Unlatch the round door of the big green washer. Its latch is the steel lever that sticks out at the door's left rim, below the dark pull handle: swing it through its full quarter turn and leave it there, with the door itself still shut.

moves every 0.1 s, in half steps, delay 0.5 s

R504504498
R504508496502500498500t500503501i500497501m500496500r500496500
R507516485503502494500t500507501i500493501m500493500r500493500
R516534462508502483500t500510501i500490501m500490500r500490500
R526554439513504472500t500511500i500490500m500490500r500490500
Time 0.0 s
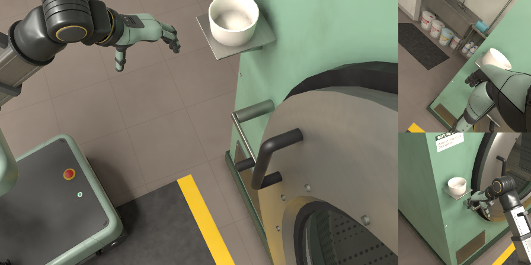C564 R463668379500600500585500553096t515488623i521606624m504606625r487607622e424634358

R536572420518506464500t500510500i500491500m500489500r500490500
R541580411522508460500t500510500i500490500m500489500r500490500
R547584409522508458500t500510500i500490500m500489500r500490500
R549584410522508456500t500511500i500489500m500490500r500489500
R551584412522508456500t500505500i500499500m500499500r500494500
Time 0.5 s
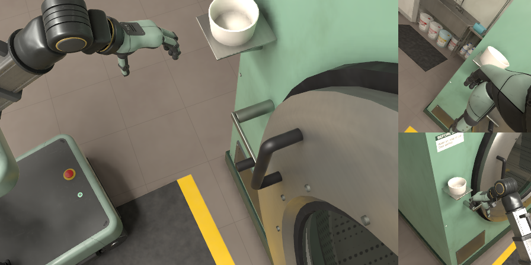C564 R465672375507600504585492553081t515499624i521594626m504596625r488596622e422640353

R554582416522510456500t501516498i500493499m500496499r500495500
R558582422522510456500t500499500i500497500m500497500r500499500
R561580425522510456500t500499500i500499500m500499500r500499500
R565578429522508456500i500500501m500498500
R567576431522508456500r500499500
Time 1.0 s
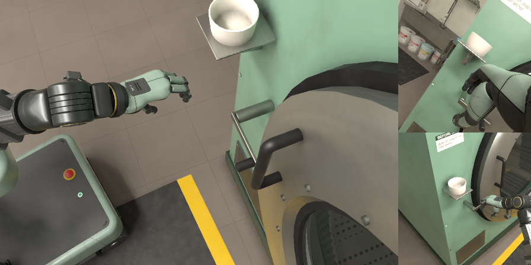C564 R475688358536592518580460545052t515514624i521580626m504581625r488580622e416664336

R570576434522508456500i500499500
R572576438522510456500
R570570442522510458500
R567564449520510462500
R556550460517508468500
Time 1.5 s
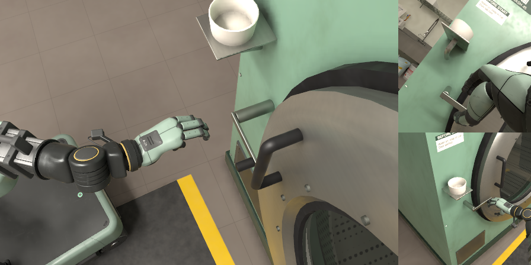C564 R488703343563572528565431532047t515516624i521577626m504578625r488578622e418690324

R541538472512506477500
R526522483
hold
hold
hold
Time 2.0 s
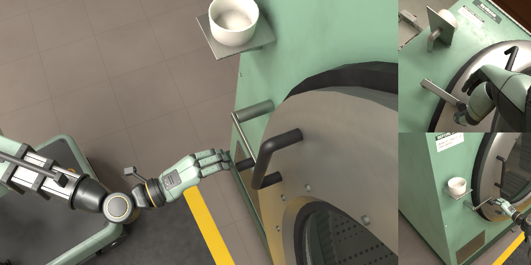C564 R502715333582547532543412517046t515516624i521577626m504577625r488578622e428714316

R502504500500500500500
hold
R504502502t500502500i500497499m500499500r500498500
R513500505t500505500i500494499m500495500r500494500
R521498510t500508500i500491500m500492500r500491500
R533498513t500510500i500490500m500490500r500490500
R540498516i500497500m500494500r500495500
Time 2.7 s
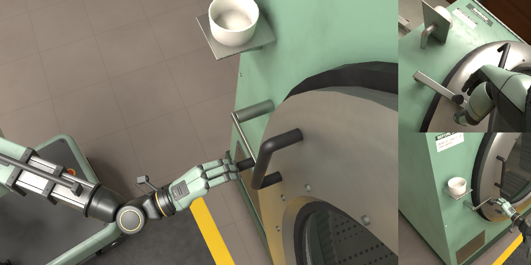C564 R505717331585541532538409514046t515516624i521577626m504577625r488578622e431719315

R542500516i500499500m500499500r500496500
R538502514t500508498i500496499m500498499r500497500
R529502509t501513496i500492498m500496499r500495500
R521502506
R512506503504500502500
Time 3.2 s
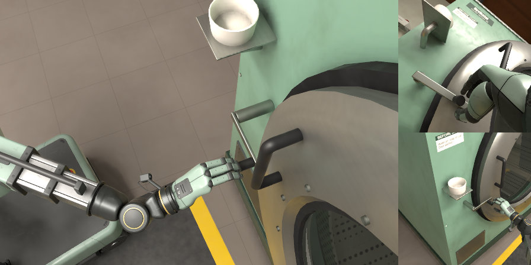C564 R509716332585541532538409514027t515525624i521566625m504567625r488567622e435719316

R510514501510500503500t501513497
R508524501519502508500
R508538501527502511500i499496500
R508550503536502516500t502511497m500497499
R509560507542502520500
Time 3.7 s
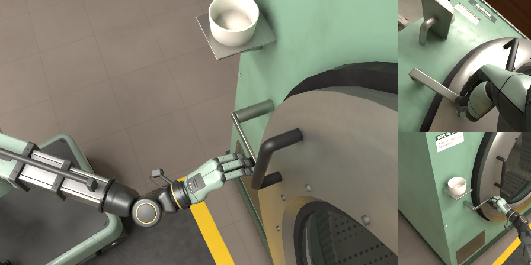C564 R514716334585541532538409515021t515527624i521563624m504563624r488562622e439719317

R507562511546504521500t503509498i499493498m500495498
R506564516546504521500
R504562518546504521500
R500560522547502523500
R499558524547502523500
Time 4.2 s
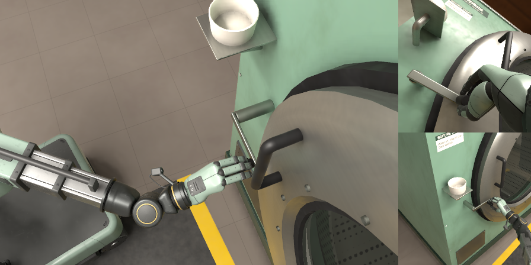C564 R514720335584539538543410499021t514530623i521565625m504566625r488561622e439724319

R497556528547502523500
R495554533547502523500
R496552537547502523500
R494548539547502523500
R492546541547500523500
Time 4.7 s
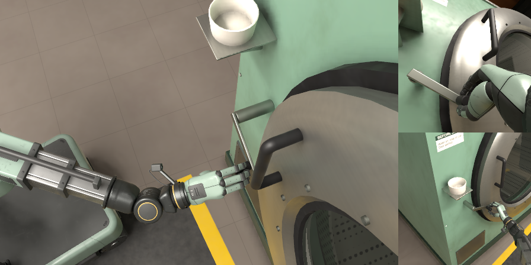C564 R513730338580536549554421470020t515530624i521565624m503565624r488561622e436732324

R491542545545500524500
R491538547545500524500
R489534549545500524500
R489530551547500523500
R487526554547500523500
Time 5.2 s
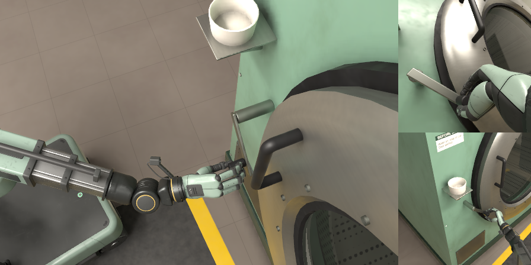C564 R511739344576529558562443447020t515530624i521565624m503565624r488561622e433737332

R487522554547500523500
R487518554546498521500
R487514554544498522500
R489510549538498518500
R490506543532498517500
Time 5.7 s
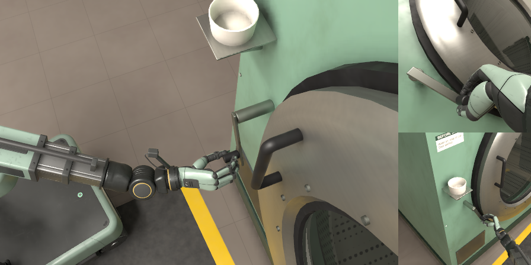C564 R508744352573520565568472432020t515530624i521565624m503565624r488561622e429739340

R495504533523498512500
R499504524517498508500
Rt501508497m501495499
hold
hold
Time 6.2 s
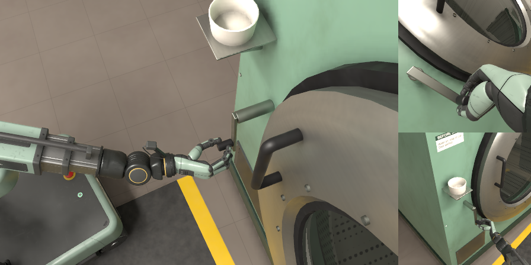C564 R504746362571509569569503428020t515530624i521565624m503565624r488561622e425737347

Ri499489498
hold
Rt500505499
R505504514498494498500t500502499i499495499m500497499
R507504509494494497500t500499500i499500500m499500500
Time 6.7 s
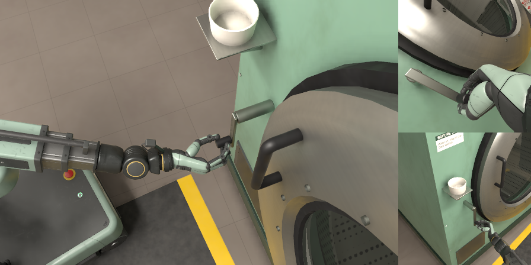C564 R503746363572505569568513428020t516534622i522569625m503569625r488561622e424736348

R508504503489494495500i499500500m500501500r500501500
R508504495487496495500i500499500
R499504488487494495500t500498500i500499500m501501500r500502500
R486504483490492497500t500498500m500502500r500502500
R467504475494486497500t500493501i500504500m500505500r500506500
R447502469498482498500t500485501i499508500m500508500r500510500
R430502465500478498500t499479501i499511500m501509500r500516500
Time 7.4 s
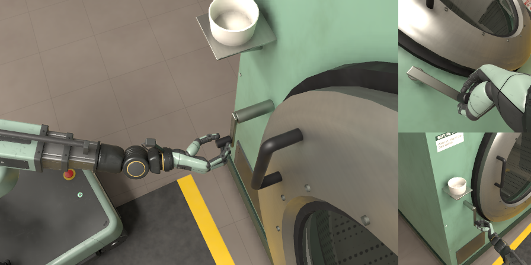C564 R503746364571507570570509429023t516534622i522573625m502571625r488562622e425737348

R416502463500474500500i499511500m501510500
R416504463500474500500r500512500
R420504466500474502500i500503500m500503500
R437504474500480502500i500499500
R456504480500486502500t500499501i500499500
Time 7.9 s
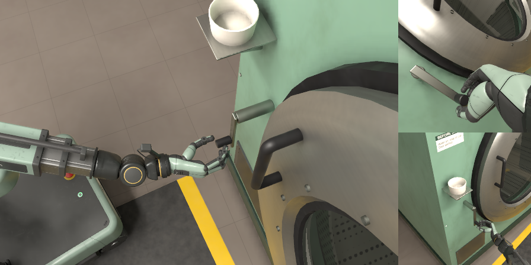C564 R498746360566509575575503434041t516522624i521578625m503578625r488571622e420737341

R475504489500492500500
hold
hold
hold
hold
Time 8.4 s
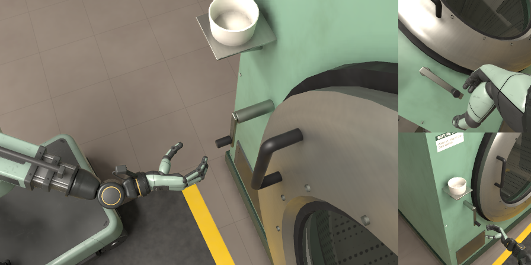C564 R481746354552509585585503447062t515509624i521586625m504585625r488585622e409736330

hold
hold
R504506498
hold
hold
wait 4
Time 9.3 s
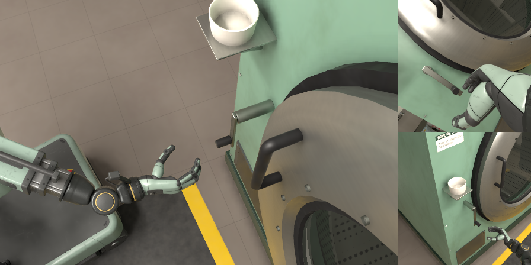C564 R479747353550509586586503449062t515508625i521586625m504585625r488586622e408737329

hold
hold
hold
hold
hold
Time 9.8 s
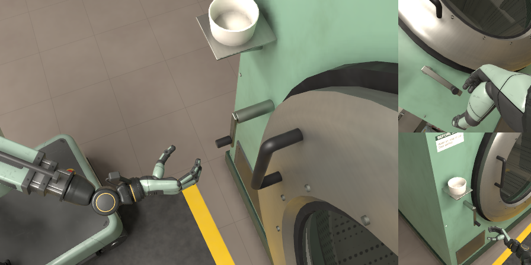C564 R479747353550509586586503449062t515508625i521586625m504585625r488586622e408737329

hold
hold
hold
hold
hold
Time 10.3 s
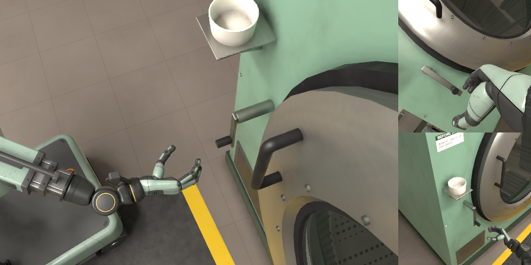C564 R479747353550509586586503449062t515508625i521586625m504585625r488586622e408737329

done
